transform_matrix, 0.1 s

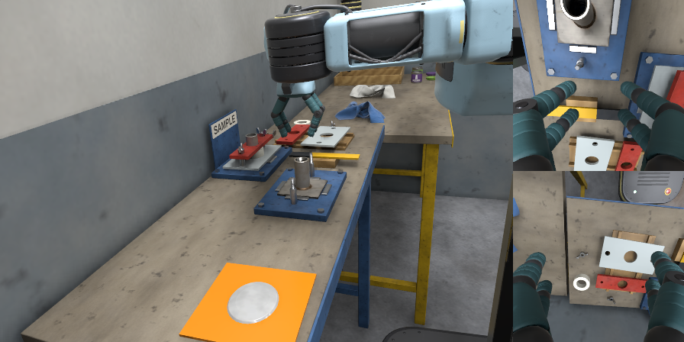R 317 -393 224, 0 0 -100, 0 100 0, 112, tips 19 -66 131, 19 66 131, -19 66 131, -19 -66 131. L 414 -34 121, -2 0 -100, 100 -4 -2, 48, tips 18 32 132, 19 -32 131, -19 -32 131, -19 32 131. Base. Camera 235 839 378, 30 -88 -37, -95 -28 -10
right matrix: -1.000 0.001 -0.002 0.317 0.001 1.000 0.000 -0.393 0.002 0.000 -1.000 0.224; gripper: 0.112; thumb: 0.019 -0.066 0.131; index: 0.019 0.066 0.131; middle: -0.019 0.066 0.131; ring: -0.019 -0.066 0.131
left matrix: 0.040 0.999 -0.016 0.414 0.999 -0.040 0.003 -0.034 0.002 -0.016 -1.000 0.121; gripper: 0.048; thumb: 0.018 0.032 0.132; index: 0.019 -0.032 0.131; middle: -0.019 -0.032 0.131; ring: -0.019 0.032 0.131
base: 0.000 0.000 0.000

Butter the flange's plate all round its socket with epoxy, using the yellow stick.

right matrix: -1.000 0.001 -0.001 0.317 0.001 1.000 0.000 -0.393 0.001 0.000 -1.000 0.224
left matrix: -0.288 0.958 -0.017 0.419 0.958 0.288 -0.002 -0.054 0.003 -0.016 -1.000 0.122; index: 0.019 -0.033 0.132
